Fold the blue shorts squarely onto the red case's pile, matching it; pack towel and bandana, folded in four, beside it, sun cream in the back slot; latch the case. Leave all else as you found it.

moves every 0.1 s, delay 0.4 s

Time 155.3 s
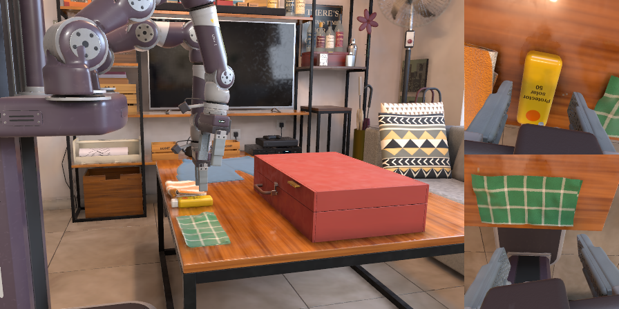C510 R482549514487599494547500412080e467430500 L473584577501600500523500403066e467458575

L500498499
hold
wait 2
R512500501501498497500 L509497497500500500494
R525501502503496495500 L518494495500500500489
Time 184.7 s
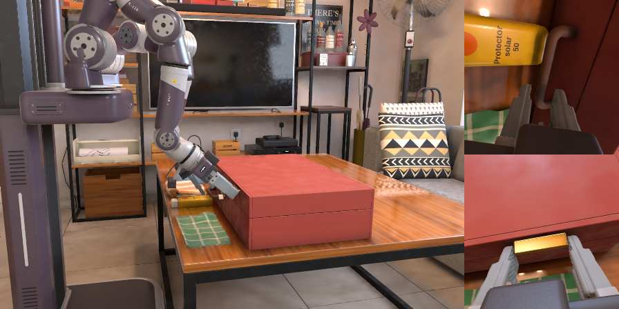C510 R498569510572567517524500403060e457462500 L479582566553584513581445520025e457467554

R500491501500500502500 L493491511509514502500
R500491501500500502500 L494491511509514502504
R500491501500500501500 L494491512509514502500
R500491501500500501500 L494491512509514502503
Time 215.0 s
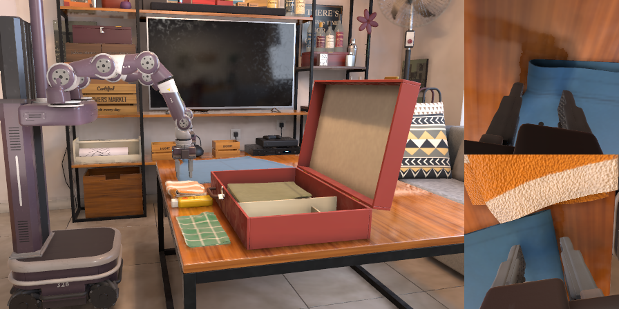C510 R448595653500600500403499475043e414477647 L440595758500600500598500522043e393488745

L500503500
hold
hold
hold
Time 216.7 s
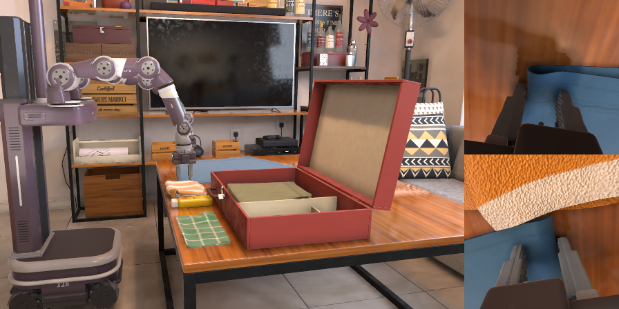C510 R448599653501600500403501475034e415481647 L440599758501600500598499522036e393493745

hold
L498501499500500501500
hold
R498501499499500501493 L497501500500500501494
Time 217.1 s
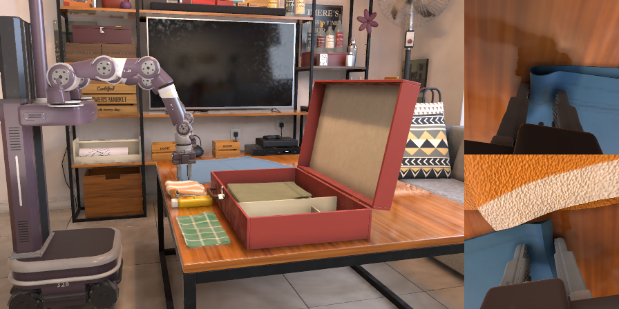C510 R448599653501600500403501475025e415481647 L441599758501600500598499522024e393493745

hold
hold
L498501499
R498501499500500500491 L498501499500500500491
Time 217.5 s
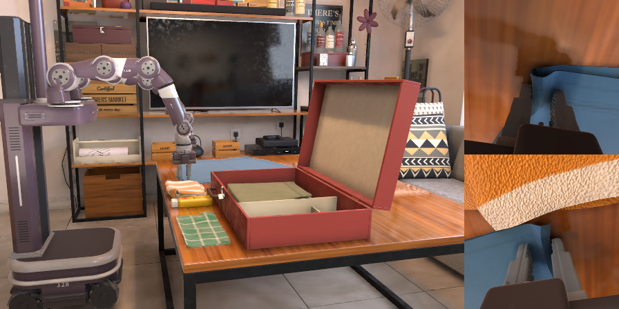C510 R448599653501600500403501475019e415481647 L441599758500600500598500522019e393493745

R498501499500500500491 L498501500500500500491
R498501500500500501495 L498502500500500501494
R498501500500500501495 L498502500500500501494
hold
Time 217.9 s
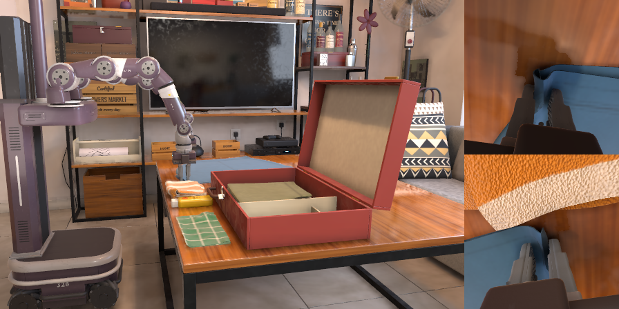C510 R448599653500600500403500475010e415481647 L441599758500600500598500522011e393493745

hold
hold
hold
R499501499500500500490
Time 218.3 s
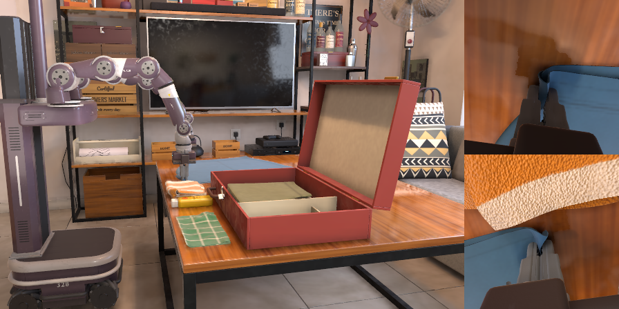C510 R448599653500600500403500475004e415481647 L440599758500600500598500522008e393493745

hold
hold
hold
hold
hold
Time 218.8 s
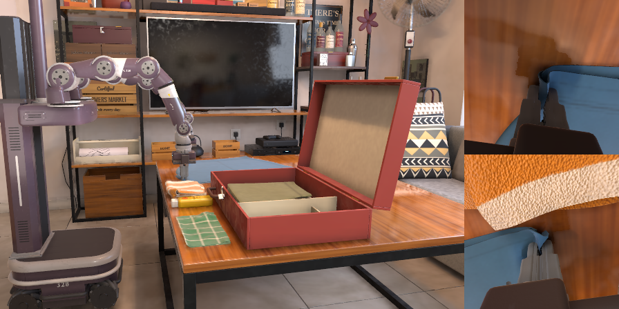C510 R448599653500600500403501474003e415481647 L440599758500600500598500522008e393493745

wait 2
R498497499 L496499499
R497492500 L495496499
R497489500 L495494499
R497488500 L495493499
R497488500 L496492499
R497489500 L496492499
R497489500 L496491499
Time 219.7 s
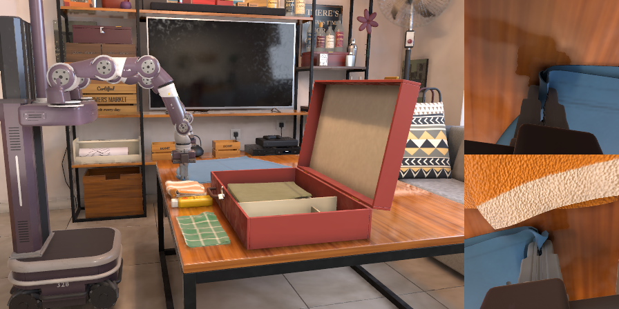C510 R448598653500600500403501474003e415479647 L440598758500600500598500522008e393491745

R496489500 L495491499
R491485499 L491491499
R486482498 L486491498
R484480499 L484490498
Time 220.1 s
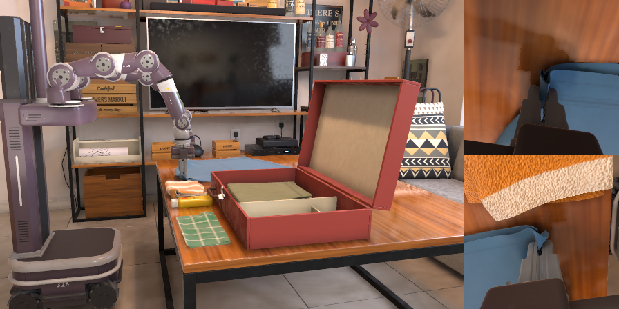C510 R447593653500600500403500475003e414475647 L438595757500600500598500522008e392487745

R484480499500501501500 L484490498
R484480498 L485490498
R484480498 L485490498
R484480499 L485490498
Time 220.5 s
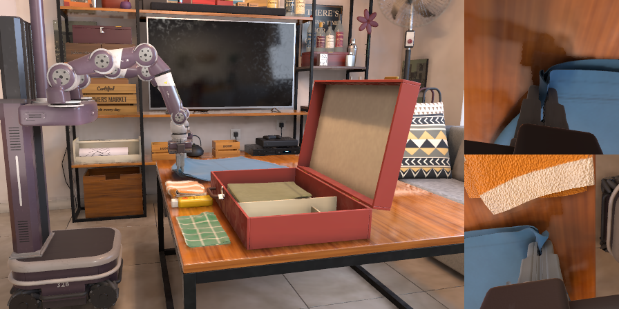C510 R443587653501600500403501474003e412467647 L435592757500600500598500522008e392481745

R484480499 L484490498
R484481499499501500500 L484490498
R483481498 L485490497
R481484498 L483492497
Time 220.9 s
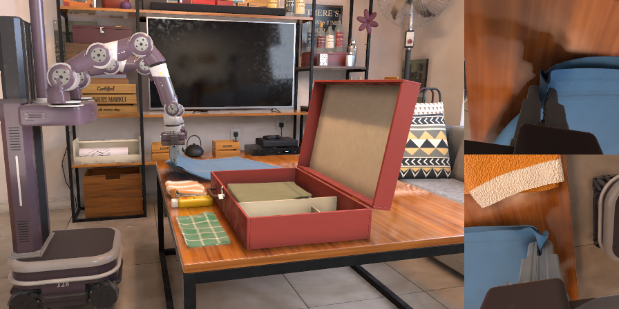C510 R436579653500600501403501475003e408458647 L428588756500600500598500522008e390473745

R480488497 L482494497
R479490497 L481495497
R479490497500501501500 L481494497
R479490497 L480494497
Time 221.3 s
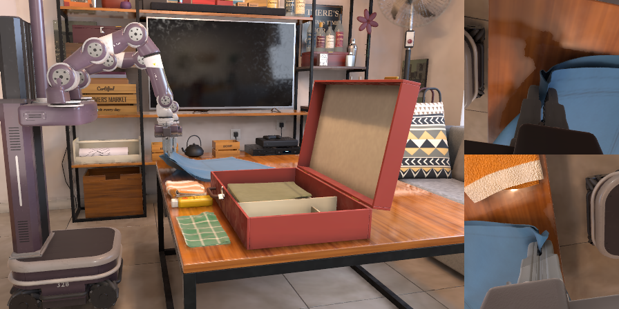C510 R429570653501600500403501476003e403448647 L422584755500600500598500522008e387467745

R479490497 L480495497
R478490497 L480495497
R479490497 L481494497
R479490496 L481495497
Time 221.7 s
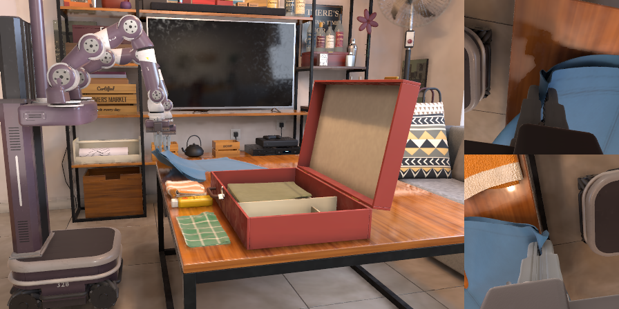C510 R420566652500600500403500477003e398442647 L414581754500600500598500522008e385461745

R479490496 L480495497
R478490497 L480495497
R478490497 L481495497
R479490497500501500500 L481495497
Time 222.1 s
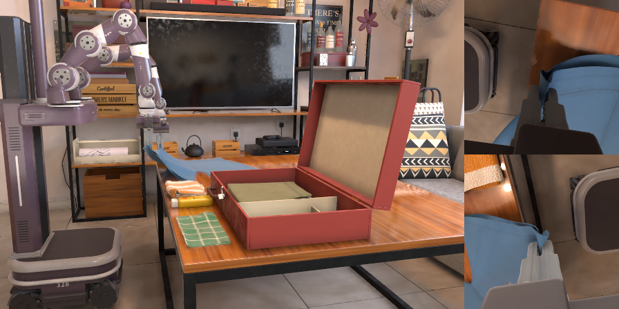C510 R411561651500600500403500477003e393437647 L405579753500600500598500522008e382457745

R479490497 L480494497
R478490497e483491497 L481494497e499492503
R479490496e481491497 L481495497
R479490496e479491496 L481496497e499497501
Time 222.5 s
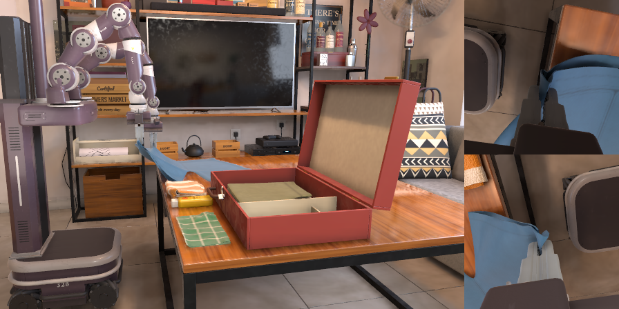C510 R402557650500600500403500477003e388432646 L397578752500600500598500522008e379453746

R480490497e489495498 L482495497e493495501
R487494498 L489496498e493497500
Re492500498 Le498499499
hold
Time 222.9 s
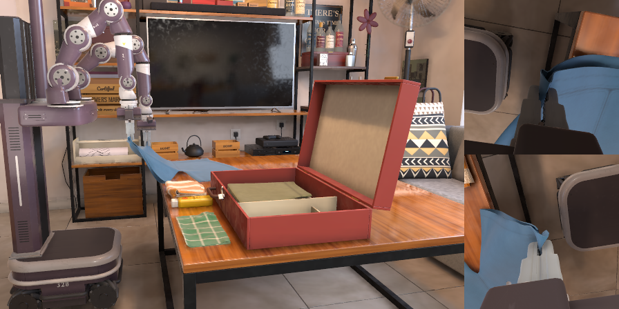C510 R393553648501600500403501477003e380427645 L389576751500600500598500522008e377450746

L500499500500500500500
hold
hold
hold
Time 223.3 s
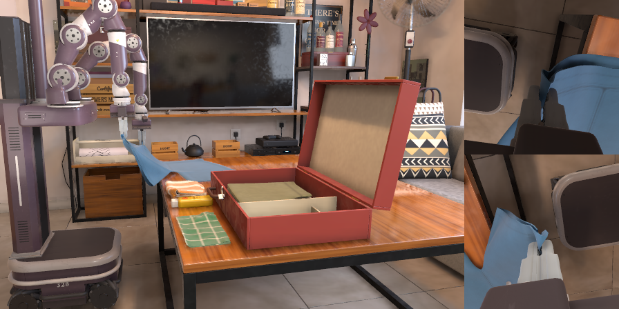C510 R388551648500600500403500478003e375425644 L384575750500600500598500522008e375448747

hold
hold
Le506499503
hold
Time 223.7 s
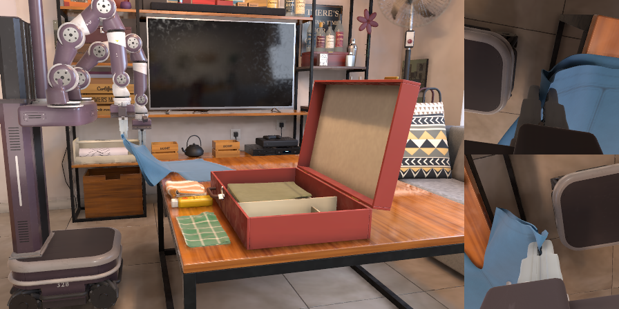C510 R388551648500600500403500478003e375425644 L384575750500600500598500522008e375448747

hold
hold
hold
hold
hold
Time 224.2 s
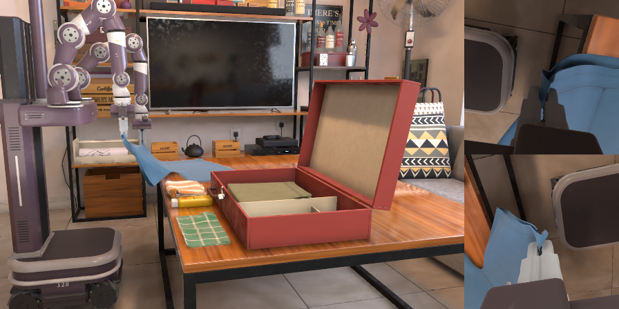C510 R388551648500600500403500478003e375425644 L384575750500600500598500522008e376448747

R501492500 L500493500
R502485501e484491494 L500488500
R503483501e479492493 L500486500e498488499
R504484501e481494494 L502487501
R511484503e488495496 L507488502
R518484504 L510489503
R521483505 L512489503
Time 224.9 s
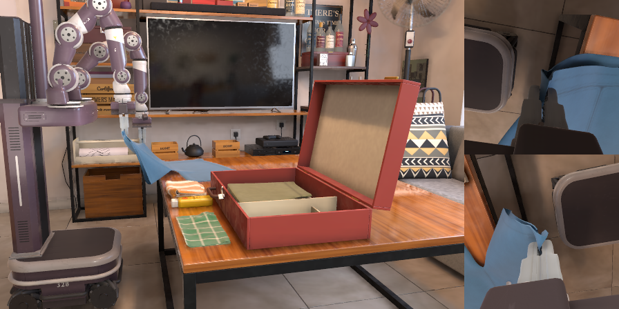C510 R388547648501600500403501478003e371423643 L384571750500600500598500522007e375446746

R521483505 L513488503
R520484505 L512488504
R520484505 L512489504
R521484505 L512489503
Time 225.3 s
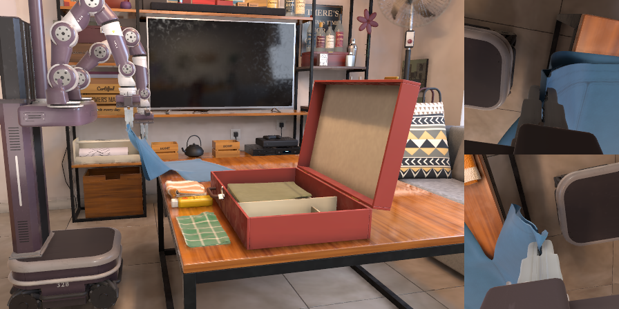C510 R395540650500600500403500478003e365420641 L388566751500600500598500522007e373442746

R521484505 L513489503
R523488505 L514492504
R524493506 L515495504
R526495506 L517496504
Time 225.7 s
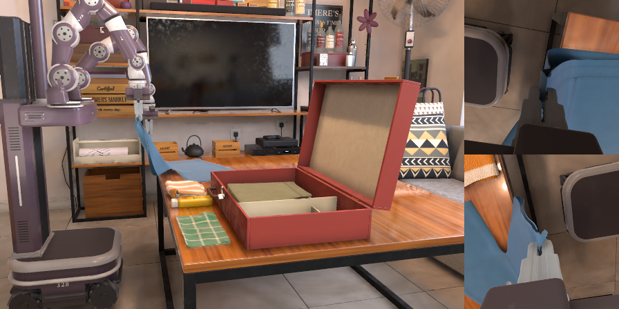C510 R404533652500600500403500478003e365419640 L393562752500600500598500522007e372439745

R526496506500500500500 L517495504
R525495506 L516496504
R525495506 L516496505
R525495506 L516495505
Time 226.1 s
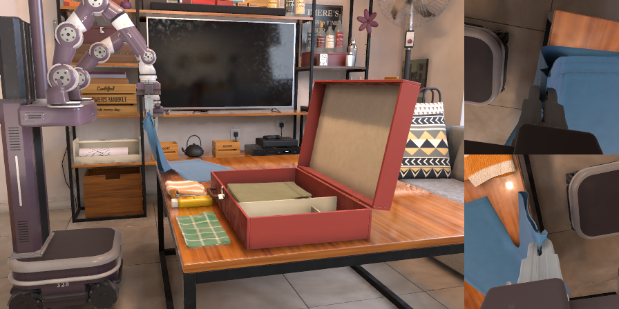C510 R415529655500600500403500478003e369420641 L400559754500600500598500522007e372439744

R523495505 L514496504
R514497503 L509497502
hold
hold
